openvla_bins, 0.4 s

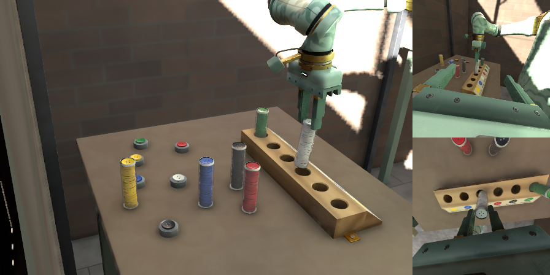R 217 -37 911, 3 87 49, -47 -42 78, 31. L 429 2 646, -60 -32 74, 80 -17 58, 110. Base. Camera 562, 2 -89 -46

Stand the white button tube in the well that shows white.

128 132 131 119 132 120 48 128 128 128 128 128 128 255 128 128 128
